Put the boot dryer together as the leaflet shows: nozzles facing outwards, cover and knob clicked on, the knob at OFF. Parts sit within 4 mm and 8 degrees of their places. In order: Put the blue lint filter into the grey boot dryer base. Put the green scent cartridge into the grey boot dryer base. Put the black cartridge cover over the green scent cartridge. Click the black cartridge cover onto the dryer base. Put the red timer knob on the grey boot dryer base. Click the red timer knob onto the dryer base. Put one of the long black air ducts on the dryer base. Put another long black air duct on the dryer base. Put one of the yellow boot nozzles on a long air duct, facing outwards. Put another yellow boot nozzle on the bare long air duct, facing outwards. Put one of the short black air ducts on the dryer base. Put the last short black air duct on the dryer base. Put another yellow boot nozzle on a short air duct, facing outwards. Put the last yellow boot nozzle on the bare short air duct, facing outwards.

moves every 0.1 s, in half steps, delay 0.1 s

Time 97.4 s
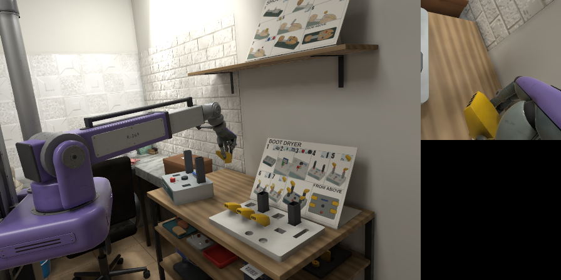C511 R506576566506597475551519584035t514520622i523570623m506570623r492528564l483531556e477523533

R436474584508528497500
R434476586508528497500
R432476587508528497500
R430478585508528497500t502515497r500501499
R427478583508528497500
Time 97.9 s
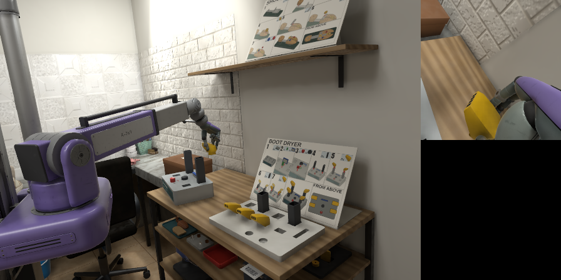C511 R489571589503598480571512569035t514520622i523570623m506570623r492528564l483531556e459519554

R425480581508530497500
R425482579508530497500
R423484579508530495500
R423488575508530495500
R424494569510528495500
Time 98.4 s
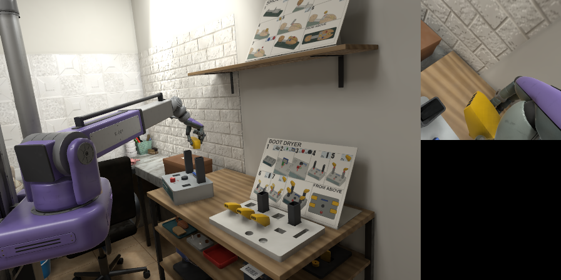C511 R469567611502599486587505548035t515520622i523570623m506570623r492529564l483531556e439517576

R437506556510524495500
R455518536506516495500
R476520518504510498500
R491510507
hold
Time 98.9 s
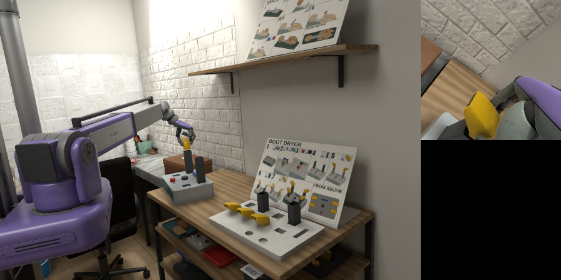C511 R459570620503599490593501536035t515520622i523570623m506570623r492529564l483531556e428521586

hold
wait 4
R502498496
hold
hold
hold
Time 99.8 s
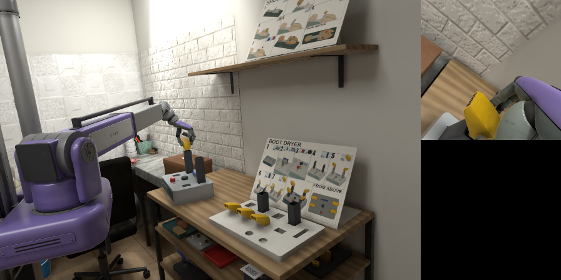C511 R459570620503599490593501536035t515520622i523570623m506570623r492529564l483531556e428521586

R500500500504502502500
R500500500508504501500
R500500498506504501500
hold
hold
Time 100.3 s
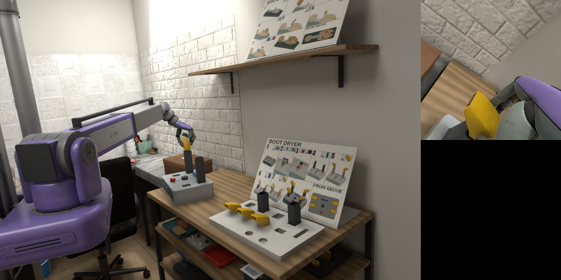C511 R459571620502600494594501534035t515520622i523570623m506570623r492529564l483531556e428522585

hold
R500498498502500500500
R502500498
R502506498
R500512498
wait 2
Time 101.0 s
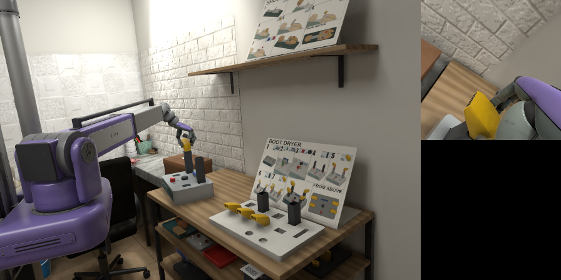C511 R459573620502600494594500534035t515520622i523570623m506570623r492529564l483531556e428524585

hold
hold
R500510498
R500520498
R500516498
hold
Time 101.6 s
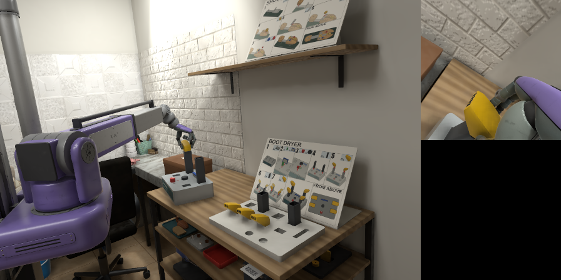C511 R459575620502600494594500534035t515520622i523570623m506570623r492529564l483531556e428526585

hold
Rt501512498i500494499m500495499
Rt500504500i500498500m500498500
Rt500499500i500501500m500501500r500500499
R500502498r500500499
Rt500499500i500501500m500501500r499500500
Ri500501500m500501500r499500500
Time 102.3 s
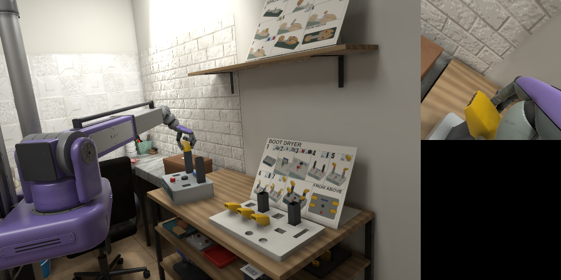C511 R459576620502600494594500534039t514518622i524571623m506572623r492529564l483531556e428526585

Rt500497500i500503500m500503500r500501500
Rt500494500i500508500m500508500r500500503l500500502
Ri500510500m500509500r500501505l500500507
Ri500507500r500501506l500500510
Rt501500500l500500505
Rt501502500r500501503l500501507
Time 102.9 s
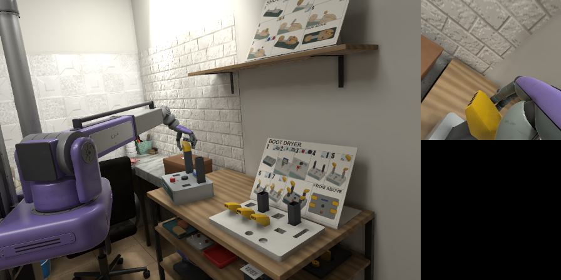C511 R459576620502600494594500534054t514512622i524581623m506581623r492530571l482531564e428526585

Rr499501503l500501506
Rt500501500r499501503
Rr499501503
Rr500500502l501501502
R502494496
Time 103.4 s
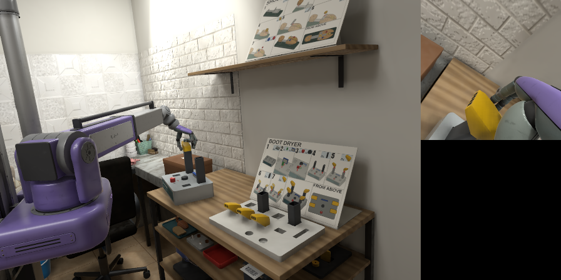C511 R459576620502600494594500534053t515514622i524581623m506582623r491532577l481532570e428526585

R503476492500502500500r500500501
R508458481502504500500
R522456454502510500500
R535468424504518500500
R543484406504524500500
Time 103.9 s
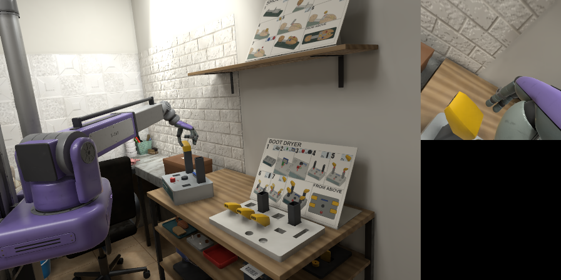C511 R463569612502600496596500527053t515514622i524582623m506582623r491532578l482532570e431520578

R543494400504526500500
R543502400504526500500
R543506398504528500500
R543510398502528500500
R545514397502528500500
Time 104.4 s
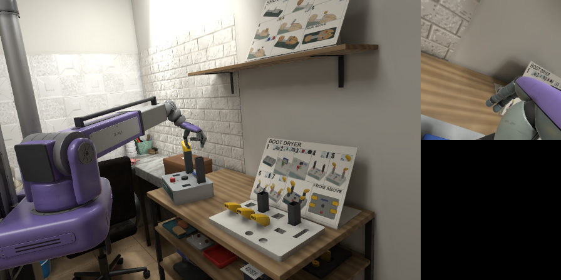C511 R475570586501600500600499503053t515514622i524582623m506582623r491532578l482532571e439521557

R545518401502530498500
R545522401500532498500
R545526403500532498500
R545528405500532496500
R545530405498534496500
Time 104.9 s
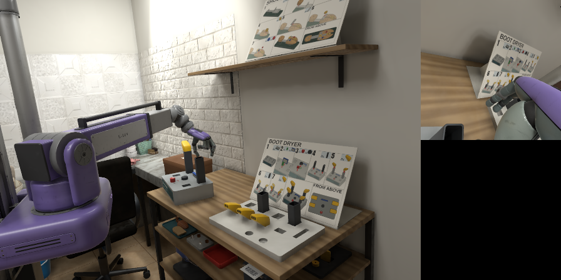C511 R485575563502600501598498479053t515514622i524582623m506582623r491532578l482532571e445526543

R543530406498534496500
R543534406498534496500
R541536406498536496500
R542542410496536496500
R544546414495536494500
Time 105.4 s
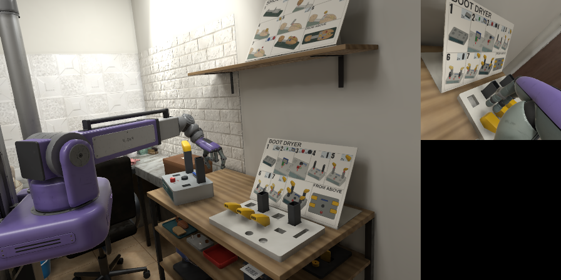C511 R497584539506600499586495450053t515514622i524582623m506582623r491532578l482532571e455534529

R547554419493536495500
R549558423491536495500
R548566429491534495500
R540568438491532495500
R530568453493524495500
